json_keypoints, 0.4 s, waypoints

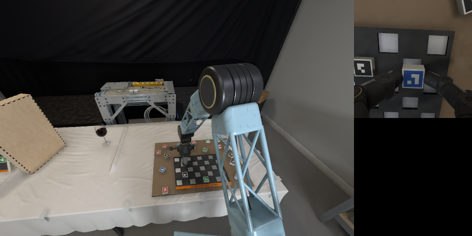R 598 207 812, 1 1 -100, 99 17 1, 28, tips 0 -26 175, 30 98 175, 0 25 177, -30 95 176. Base. Head 5 35. Camera 27 210 1584, 81 6 -58, 8 -100 0
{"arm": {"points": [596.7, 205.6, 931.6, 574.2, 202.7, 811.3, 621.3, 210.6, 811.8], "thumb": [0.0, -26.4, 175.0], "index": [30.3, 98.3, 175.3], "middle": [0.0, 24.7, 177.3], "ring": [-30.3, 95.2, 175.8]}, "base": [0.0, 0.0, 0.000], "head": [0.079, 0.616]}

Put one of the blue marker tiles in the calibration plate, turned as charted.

{"arm": {"points": [595.0, 205.9, 910.2, 579.8, 204.1, 790.0, 612.3, 209.7, 790.3], "thumb": [0.0, -11.7, 169.8], "index": [30.3, 98.4, 175.3], "middle": [0.0, -1.3, 167.3], "ring": [-30.3, 94.9, 175.9]}, "base": [0.0, 0.0, 0.001]}
